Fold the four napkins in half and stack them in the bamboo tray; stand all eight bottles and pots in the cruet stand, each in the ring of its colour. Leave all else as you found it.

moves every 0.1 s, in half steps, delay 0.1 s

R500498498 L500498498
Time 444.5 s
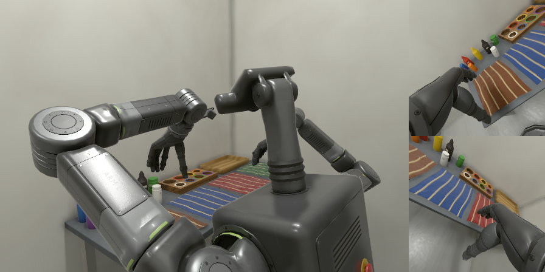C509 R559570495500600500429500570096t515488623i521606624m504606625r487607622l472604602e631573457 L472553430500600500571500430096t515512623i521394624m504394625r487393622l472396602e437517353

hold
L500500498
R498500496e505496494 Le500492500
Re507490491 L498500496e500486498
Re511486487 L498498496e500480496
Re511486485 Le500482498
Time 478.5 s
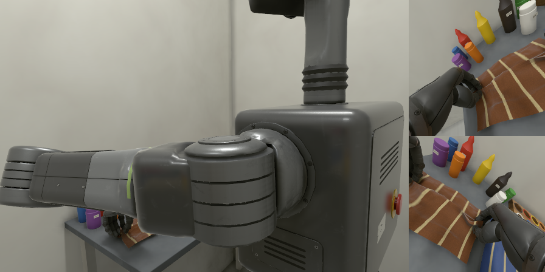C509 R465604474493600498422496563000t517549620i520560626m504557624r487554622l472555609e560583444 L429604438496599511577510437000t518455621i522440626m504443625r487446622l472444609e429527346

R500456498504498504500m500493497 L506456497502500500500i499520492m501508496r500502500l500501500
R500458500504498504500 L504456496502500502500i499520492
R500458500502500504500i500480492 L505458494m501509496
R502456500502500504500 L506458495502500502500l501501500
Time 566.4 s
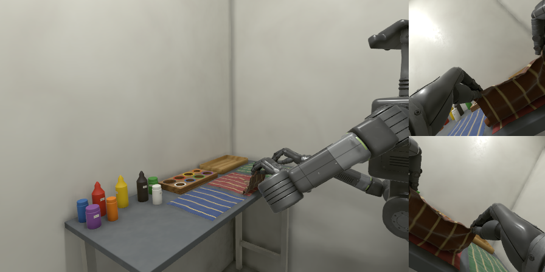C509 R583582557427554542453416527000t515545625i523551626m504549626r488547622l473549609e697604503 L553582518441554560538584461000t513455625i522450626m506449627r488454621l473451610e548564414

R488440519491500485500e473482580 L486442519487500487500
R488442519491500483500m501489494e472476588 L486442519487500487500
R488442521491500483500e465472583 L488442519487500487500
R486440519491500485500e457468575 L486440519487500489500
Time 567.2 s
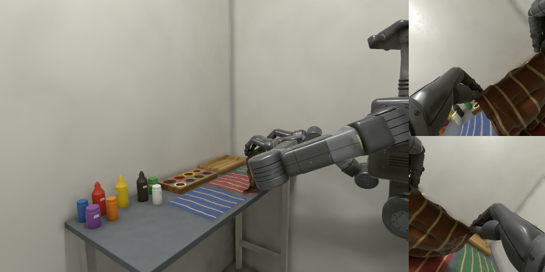C509 R578559564441573534436432537000t515547624i523552626m504550627r488547622l473549609e682593531 L547559525453573549551568447000t512454624i522450625m507447628r488454621l473451610e541549421

R486442519491500485500 L486440519489500489500
R486442519493500487500 L486442521489500489500e492454527
R486442519493500487500 L486442521489500489500e492452525
R486444517493500487500 L486444519489500491500e496456526
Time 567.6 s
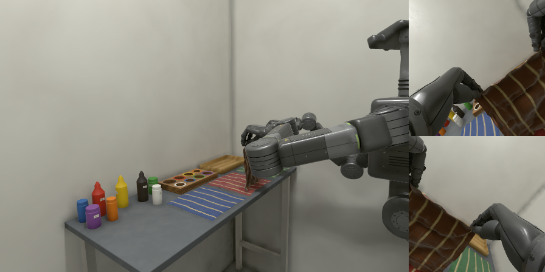C509 R575549568448580530430440540000t515547624i523552626m504550627r488547622l473549609e671584539 L545549529459580543556560442000t512454624i522451625m507447629r488454621l473451610e540541426

R487448515493500489500 L489448515491500491500e498462524
R489456513495500492500e472448540 L491456513493500491500
R493466511497500494500e487454539 L493466509495500494500
R497474508497500494500e495462532 L495474508496500496500
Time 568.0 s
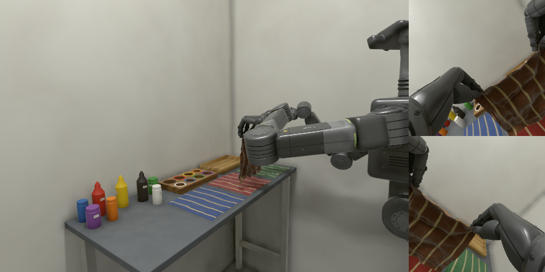C509 R573542570453584527427445542000t515547624i523552626m504550627r488547622l473549609e665574547 L543542532463584539558554439000t512454624i522451625m507447629r488454621l473451610e539535430

Re497480514
hold
L502498498
hold
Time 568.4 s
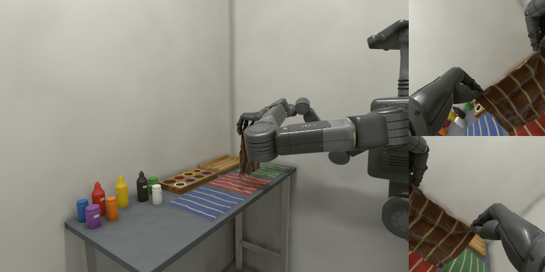C509 R572541571454585526426447542000t515547624i523552626m504550627r488547622l473549609e665571548 L542541532463585538559553439000t512454624i522451625m507447629r488454621l473451610e539534430

R502498500
hold
hold
R502496500
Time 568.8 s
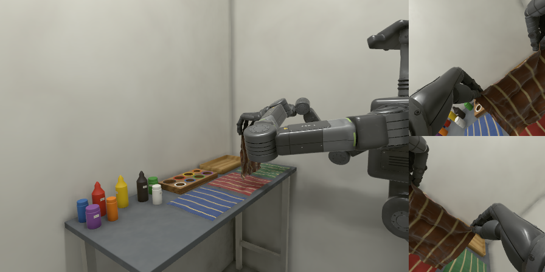C509 R572541571454585526426447542000t515547624i523552626m504550627r488547622l473549609e665571548 L542541532463585538559553439000t512454624i522451625m507447629r488454621l473451610e539534430

hold
hold
hold
hold
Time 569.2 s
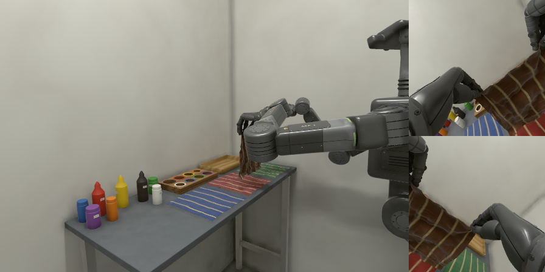C509 R572540571454585526426447542000t515547624i523552626m504550627r488547622l473549609e665571548 L542541532463585538559553439000t512454624i522451625m507447629r488454621l473451610e539534430

hold
hold
hold
hold
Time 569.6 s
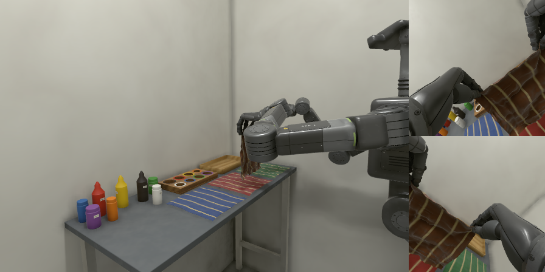C509 R572540571454585526426447542000t515547624i523552626m504550627r488547622l473549609e665571548 L542541532463585538559553439000t512454624i522451625m507447629r488454621l473451610e539534430

hold
hold
hold
hold
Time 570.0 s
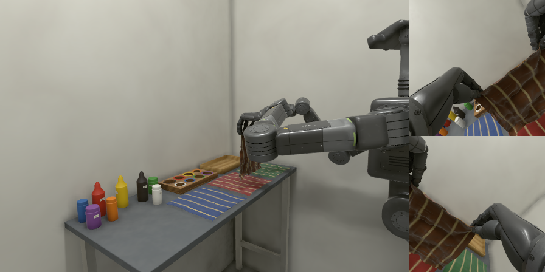C509 R572540571454585526426447542000t515547624i523552626m504550627r488547622l473549609e665571548 L542541532463585538559553439000t512454624i522451625m507447629r488454621l473451610e539534430

R507496507 L508496505500498500500
R513494515500498500500 L515494511500496500500
R518492528500496500500 L524490522498496500500
R521490534500494500500 L530490529498494500500
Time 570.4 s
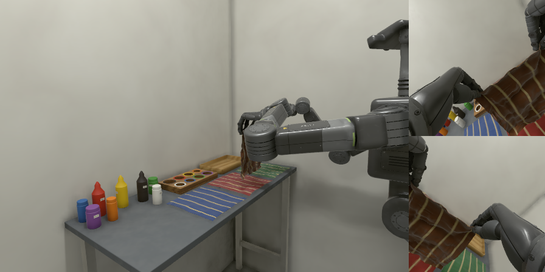C509 R574540575454585525426447541000t515547624i523552626m504550627r488547622l473549609e666570550 L545540535463585537560552440000t512454624i522450625m507447629r488454621l473451610e540533434

R525490538500494498500 L533490531498494500500
R525488538500494498500 L533490531500494500500
R525488538500494500500 L533488531500494500500
R523488536498494500500 L531488531500494498500
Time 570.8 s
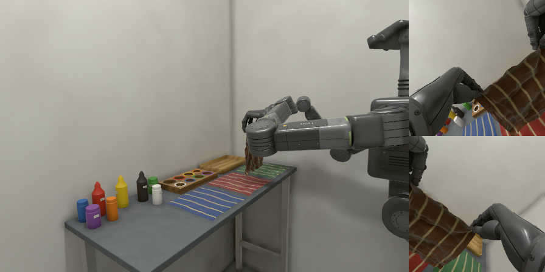C509 R578538581454585524424448538000t515547624i523552626m504550627r488547622l473549609e670568553 L550539541462585535563552442000t512454624i522450625m507447629r488454621l473451610e544532444

R523490536498494500500 L531488531500494498500
R523490536500494498500 L531488531500494500500e524484548
R523490536500494498500 L531488531498492500500
R523488538500494498500 L533488533
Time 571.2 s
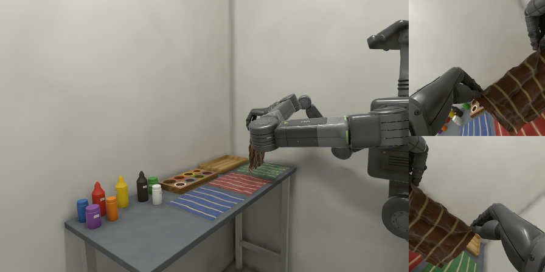C509 R582537589453586521422449535000t515547624i523552626m504550627r488547622l473549609e674566557 L556537547461586533565551444000t512454624i522450625m507447629r488454621l473451610e548530454

R523486538500494500500 L531490531500494498500
R523488536500494500500 L529490531500494500500
R519490532 L528490526500494500500
R518490526500496498500 L524490522500494500500
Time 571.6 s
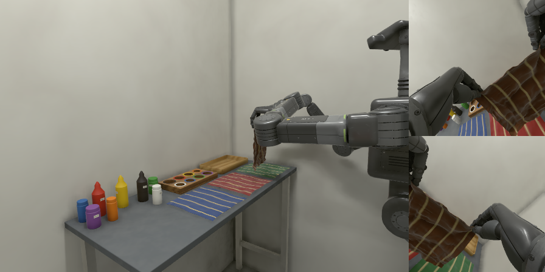C509 R587535596453586519420449533000t515547624i523552626m504550627r488547622l473549609e677563559 L562535554460586531568551446000t512454624i522450625m507447629r488454621l473451610e554528462

R512492519500496498500 L519492516
R509492513 L513494509
R504496504 L506496505
R502496500
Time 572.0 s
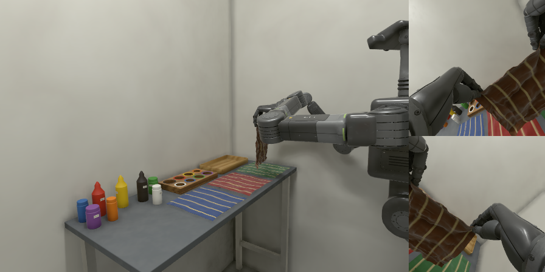C509 R588534600453587518419450531000t515547624i523552626m504550627r488547622l473549609e678561561 L565535557460586530569550448000t512454624i522450625m507447629r488454621l473451610e557527466

hold
hold
hold
L500498496500498498500
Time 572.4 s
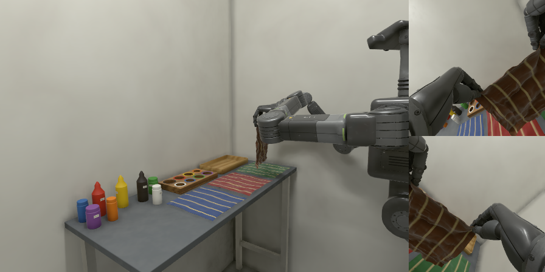C509 R589534600453587518419450531000t515547624i523552626m504550627r488547622l473549609e678561561 L565534557460586530569551448000t512454624i522450625m507447629r488454621l473451610e557527466

hold
R499498494
R499496492
hold
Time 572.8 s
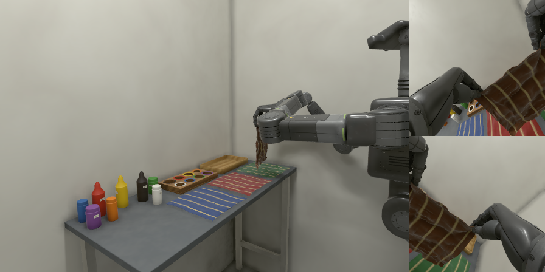C509 R588534600453587518419450531000t515547624i523552626m504550627r488547622l473549609e678561561 L565534557460587530569550448000t512454624i522450625m507447629r488454621l473451610e557527466

hold
R498498496
hold
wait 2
B503501499
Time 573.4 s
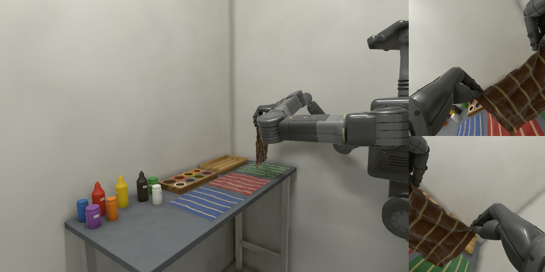C509 R588534599453587518419450531000t515547624i523552626m504550627r488547622l473549609e678561561 L565535557460587530569550448000t512454624i522450625m507447629r488454621l473451610e557527466

B511503496
L498498498500500500500 B522505493
B532508489
B540510487
